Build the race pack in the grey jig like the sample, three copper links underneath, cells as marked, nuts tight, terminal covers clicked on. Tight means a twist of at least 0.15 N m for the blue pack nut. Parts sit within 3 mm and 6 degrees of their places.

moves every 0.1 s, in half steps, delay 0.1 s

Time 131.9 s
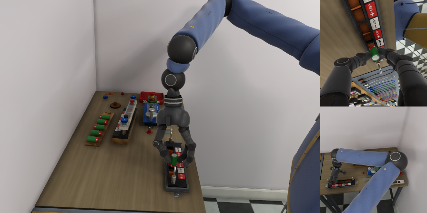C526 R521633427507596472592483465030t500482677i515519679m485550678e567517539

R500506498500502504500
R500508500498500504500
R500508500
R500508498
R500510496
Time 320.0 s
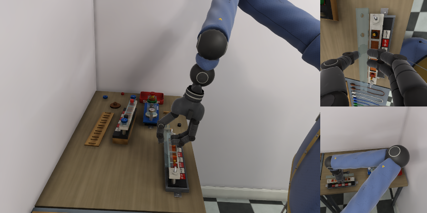C526 R523628443477597500597523500019t500451677i515492664m485493663e572499536

R512498498
R512500498500502500500
R512500498e506498506
R512498498
R512498498
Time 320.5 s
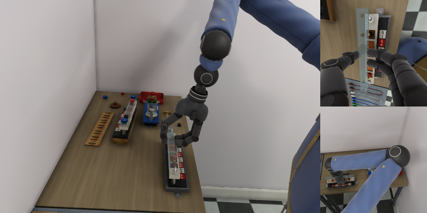C526 R527629444477597500597523499019t500451677i515492664m485493663e573498536

R512498498
R508500500
R504504498
R500508498
R500508498
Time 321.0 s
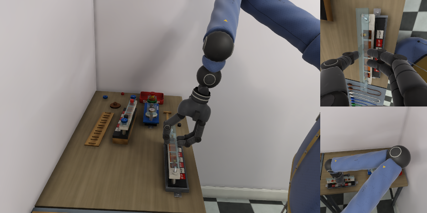C526 R528630444477597500597523499019t500451677i515492664m485493663e573499536

R502508496
R502508496
hold
hold
hold
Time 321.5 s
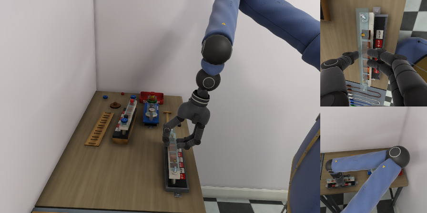C526 R528632444478597500597522499019t500451677i515492664m485493663e572500536

R500500498
R500504498
R500506498
R500506496
R502508496
R502508498
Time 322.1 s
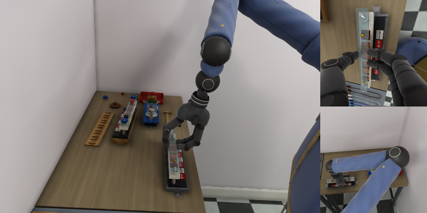C526 R528634444478597500597522499019t500451677i515492664m485493663e571502536

R502506498
hold
R502498498
hold
R500498496
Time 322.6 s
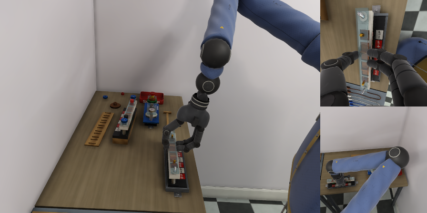C526 R528635444477597500597523499019t500451677i515492663m485493663e571503537

hold
hold
hold
Rt500493498i500506504m500506504
Rt500494498i500508505m500508505
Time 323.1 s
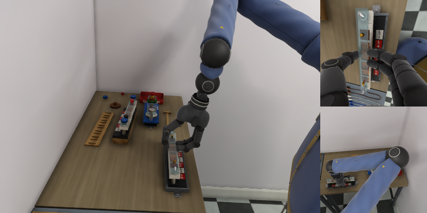C526 R528635444477597500597523499019t500451677i515492663m485493663e571503536

Rt500494498i500509505m500509505
Rt500494498i500507504m500505504
Rt500493499
R502500498t500492500i500503503m500501502
Rt500493501i500502502m500501502
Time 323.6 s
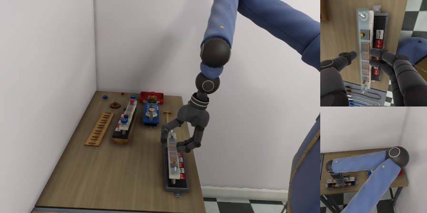C526 R528635444477597500597523499035t500441675i515498667m485499667e571503536

Rt500497501i500500502m500501502
Rt500498501i500500502m500501502
Rt500498501m500502503
Rt500497501i500502502m500503503
Rt500497501m500505504
R500500498i500501501m500507504
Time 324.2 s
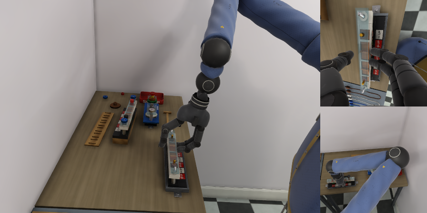C526 R528635444477597500597523499045t500432677i515501672m485497668e571503537

R500490498t500499500m500508505
R500480498m500509505
R500474498m500504503
R500474498m500499501
R502484498m500497500
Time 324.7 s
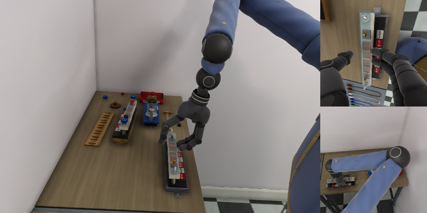C526 R528630444477597500597523499050t500431677i515502672m485505673e573500537

Rm500497499
R500498496
hold
R500496498t500511500i500513496m500512496
R500486500500502500500t500518500i500527488m500526488
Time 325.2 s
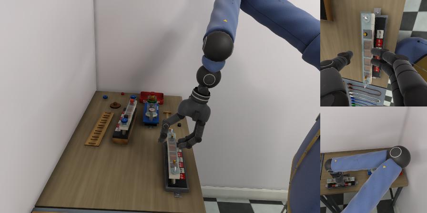C526 R528629444478597500597522499048t500433677i515504671m485504671e573499537

R498472504500506500500t500517500
R490454522498512500500t500512499
R479444542496520498500t500511492e561474535
R469450570494528496500t500512486e573484545
R459460591494534494500e573502553
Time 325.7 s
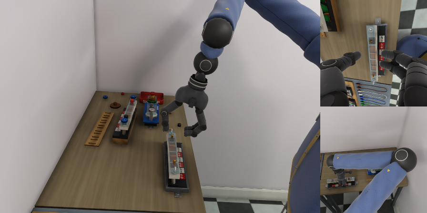C526 R524618454479598500596521484047t500459669i515528660m485528660e586493543

R454474603492540494500t500499501e567516551
R452484607492544494500t500501499e555520543
R452488607494546494500t500506494e543520535
R452486605496548494500t500508492e532518527
R452486603496548494500e526518522
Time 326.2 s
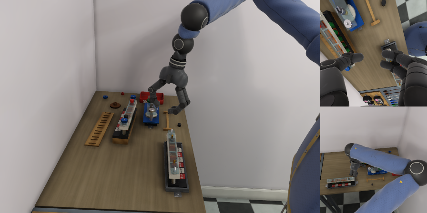C526 R511613484486599499582512444041t500465660i515529660m485528660e600498554

R452488605496550494500t500503498e516518516
R452490607496552494500t500503499e510516512
R452490607498550494500e500514506
R452488605498550494500t500502500e492514502
R452488605500550494500e484494490
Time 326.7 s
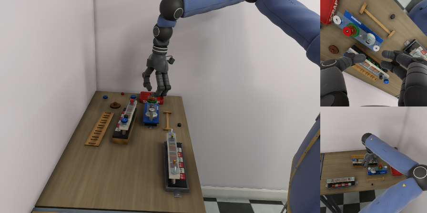C526 R499611512492600499551503414037t500469659i515529660m485528660e602501556

R450488605500548496500e476480480
R450486605502546496500e468490479
R452486605502544494500
R452488605502540494500
R450492605502536496500
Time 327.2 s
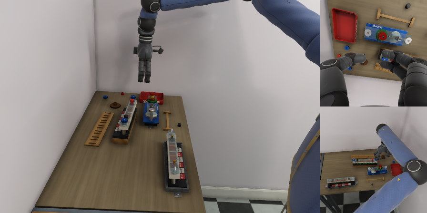C526 R485608546499600499505499400036t500470659i515529660m485528660e593500551

R452496603504532498500
R456512595504520498500e436528471
R461530583504510498500
R467558565
R477578548
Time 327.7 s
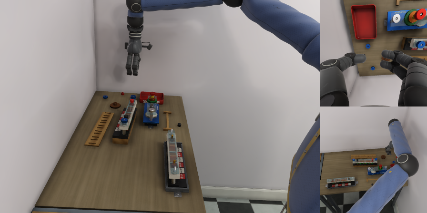C526 R474615572501600499488499401036t500470659i515529660m485528660e578509545

R488588526
R494586508
R498564498
R500536494
R502514494
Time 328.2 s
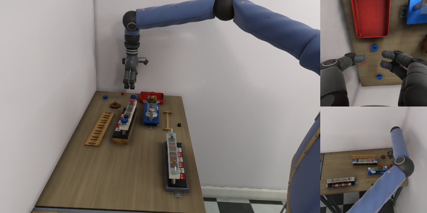C526 R472635576501600500488500401036t500470659i515529660m485528660e575521547

hold
hold
hold
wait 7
R508508496
R514524494500500502500
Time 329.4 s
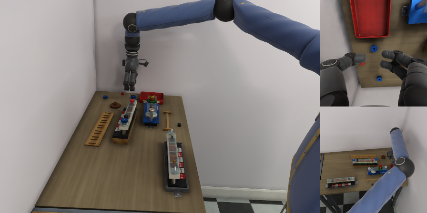C526 R472635576501600500488500401036t500470659i515529660m485528660e575522547

R514542494
R510552494
R506546496500502500500
R502530496
R502512496
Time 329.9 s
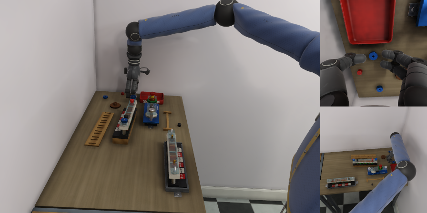C526 R474647575500600500488500401036t500470659i515529660m485528660e577528550

R502500498
hold
hold
Rt500504500i500496500m500495500
Rt500505500i500495500
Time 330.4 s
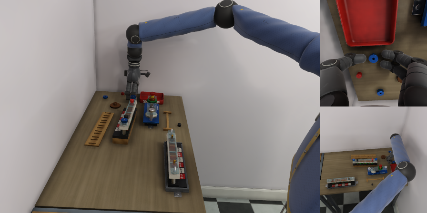C526 R474649575500600500487500401035t500471659i515528660m485527660e577529551

Ri500495500m500495500
Rt500503500i500495500m500495500
Rt500502500i500495500m500495500
Rt500503500i500495500m500495500
Rt500503500i500495500m500495500
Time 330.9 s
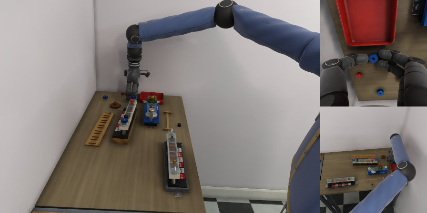C526 R474649575500600500487500401021t500476659i515520660m485519660e577529551

Rt500504500i500495500m500495500
Rt500504500i500495500m500495500
Rt500500499i500495500m500499500
Rt500499499i500495500m500500499
Ri500495500
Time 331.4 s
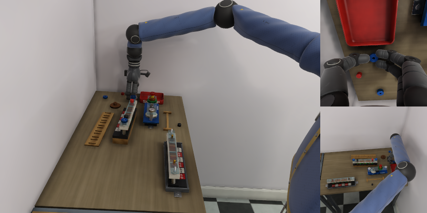C526 R474649575500600500487500401013t500478658i515513660m485516661e577529551

Ri500495500
Rt500503499i500499499m500498499
Rt500505499i500499498m500497499
hold
Rt500504499i500498499m500495498
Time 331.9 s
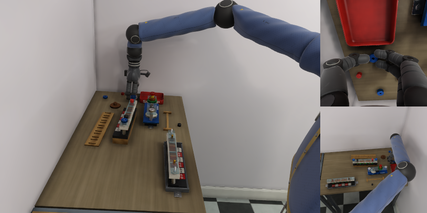C526 R474649575500600500487500401011t500480658i515510659m485516660e577529551

Rt500504499
Rt500505498i500497499m500493497
Ri500497499
Rt500506498m500492497
Rt500505498m500494497
Rt500501499i500501500m500498499
Rt500499500i500503501m500500499
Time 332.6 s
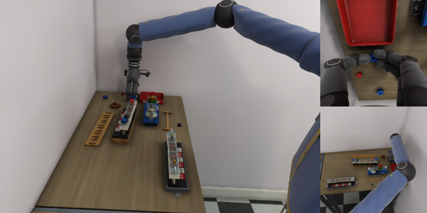C526 R474649575500600500487500401009t500481658i515508659m485517661e577529551

Rt500497500i500505501m500502499
Rt500496501i500505501m500504500
Rt500495500i500505500m500505500
Rt500493500i500513500m500508500
Rt500496500m500506499
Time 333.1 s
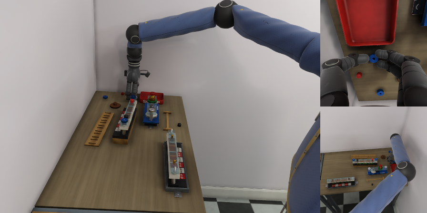C526 R474649575500600500487500401019t500476658i515514659m485521661e577529551

hold
Ri500504501m500501500
hold
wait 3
R500498496
R500502496
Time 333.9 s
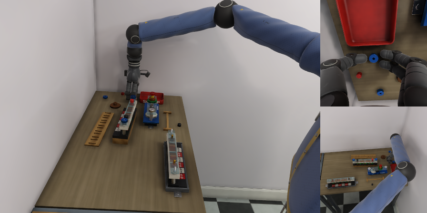C526 R474649575500600500487500401030t500472659i515525660m485526660e577529551

hold
hold
R502496498
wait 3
Rt500506500i500495500m500495500
hold
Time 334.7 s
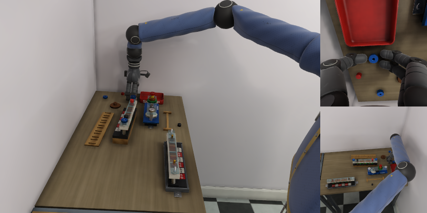C526 R474650575500600500487500401030t500473659i515525660m485526660e577530551

Rt500505500i500495500m500495500
Rt500503500i500495500m500495500
Rt500502500i500495500m500495500
Rt500503500i500495500m500495500
Rt500498500i500495500m500499500
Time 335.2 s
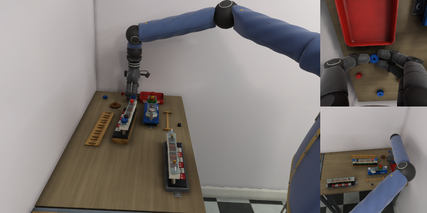C526 R474650575500600500487500401016t500479659i515517660m485518661e577530551

Ri500495500
Ri500495500m500501499
Ri500495500
Rt500503499i500499499m500498499
Rt500505498i500499498m500496499
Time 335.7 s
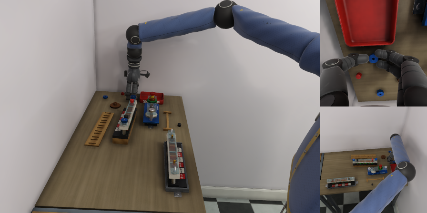C526 R474650575500600500487500401015t500477659i515511661m485518660e577530551

Rt500506498i500499498
Ri500497498m500497499
Ri500496498m500496498
Rt500505498m500495497
hold
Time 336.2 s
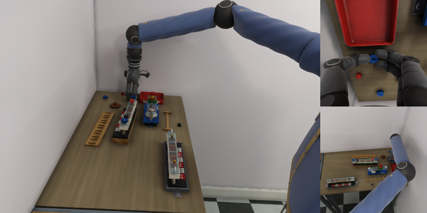C526 R474650575500600500487500401012t500480658i515512660m485517660e577530551

Ri500495497m500494497
Rm500494498
R500492498
R500484498
R502470498500494500500
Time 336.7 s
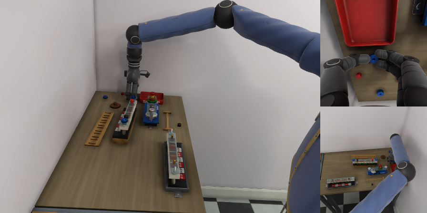C526 R474649575500600500487500401012t500480658i515512660m485517660e577529551

R502452498500486500500
R502432494500474500500
R504416488500460500500
R510404476500448500500m500494496e508434486
R521404460500440498500t500506498i500494497m500493496e516426486
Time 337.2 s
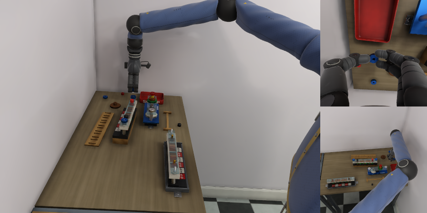C526 R475633573499600500512500401012t500480658i515512660m485517661e581515549

R529416440500434498500i500493497m500492496e524430490
R535436425498430498500t500507498e532440495
R541456417498428498500t500507497e532450497
R545474411498426498500e532458499
R545484409498424498500e528470502
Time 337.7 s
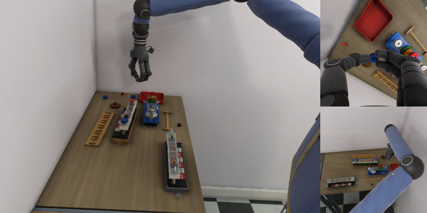C526 R482616557500600500566501425012t500480659i515512661m485516660e589499549

R543488409498422498500e526492512
R543488409498422498500
R543490411498424498500
R541488411498424500500
R541488411498422500500
